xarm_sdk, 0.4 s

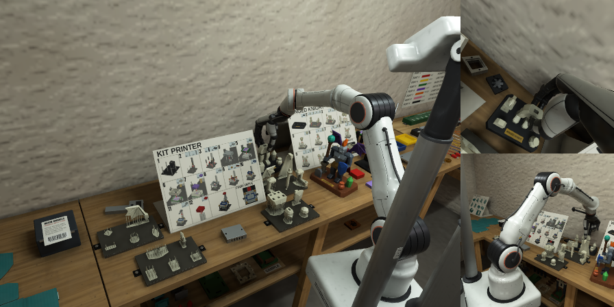R 774 146 123, -5 -4 -100, 91 42 -6, 29, tips 21 41 176, 33 92 178, 9 92 177, -14 61 79, -31 59 72. Base. Camera -479 646 853, 83 -22 -51, -22 -97 6
arm.set_servo_cartesian([774.1, 145.5, 123.3, -176.4, 1.1, 114.8])
arm.set_gripper_position(184)
arm.move_thumb(21.3, 41.1, 175.9)
arm.move_index(33.3, 91.8, 177.6)
arm.move_middle(8.8, 92.0, 177.5)
arm.move_ring(-14.1, 60.9, 79.4)
arm.move_little(-30.9, 59.1, 72.5)
base.move(0.0, 0.0, 0.0)

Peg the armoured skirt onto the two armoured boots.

arm.set_servo_cartesian([774.4, 145.5, 116.2, -176.4, 1.1, 114.8])
arm.set_gripper_position(94)
arm.move_thumb(23.4, 61.5, 170.3)
arm.move_index(32.6, 81.0, 174.6)
arm.move_middle(8.0, 82.3, 173.7)
arm.move_ring(-14.3, 61.3, 78.7)
arm.move_little(-30.2, 58.6, 73.1)
base.move(0.0, 0.1, 0.0)
